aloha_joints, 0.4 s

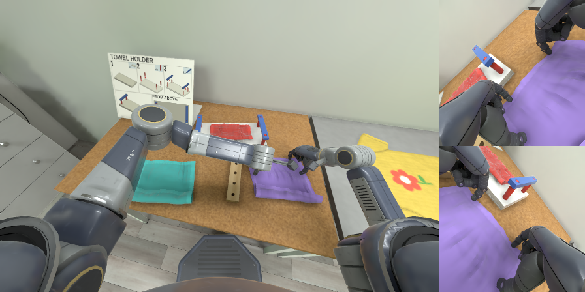R joints 91 48 -84 105 58 -69 -12, 443 -337 816, -1 0 -100, 95 32 -1, 43, tips 15 7 124, 15 86 126, 7 44 74, -10 40 66, -21 39 60. L joints -12 83 -105 81 48 -70 90, 440 -164 816, -3 0 -100, -96 28 3, 43, tips 15 -7 124, 15 -85 125, 7 -44 74, -10 -40 66, -22 -39 60. Torso joints 518. Base. Head 0 52. Camera 108 -2 1373, 62 0 -79, 0 -100 0
[-0.201, 1.451, -1.837, 1.407, 0.840, -1.213, 1.562, 0.44, 0.015, -0.007, 0.124, 0.015, -0.085, 0.125, 0.007, -0.044, 0.074, -0.010, -0.040, 0.066, -0.022, -0.039, 0.060, 1.584, 0.844, -1.459, 1.831, 1.006, -1.206, -0.217, 0.45, 0.015, 0.007, 0.124, 0.015, 0.086, 0.126, 0.007, 0.044, 0.074, -0.010, 0.040, 0.066, -0.021, 0.039, 0.060, 0.518, 0.000, 0.000, 0.000, 0.001, 0.901]

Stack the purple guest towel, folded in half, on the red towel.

[-0.205, 1.445, -1.837, 1.404, 0.841, -1.213, 1.563, 0.31, 0.015, -0.018, 0.124, 0.015, -0.075, 0.125, 0.007, -0.044, 0.074, -0.010, -0.040, 0.066, -0.021, -0.039, 0.059, 1.589, 0.842, -1.463, 1.830, 1.009, -1.208, -0.226, 0.32, 0.015, 0.017, 0.124, 0.015, 0.076, 0.125, 0.007, 0.044, 0.074, -0.010, 0.040, 0.066, -0.021, 0.039, 0.060, 0.518, 0.000, 0.000, 0.000, 0.001, 0.901]
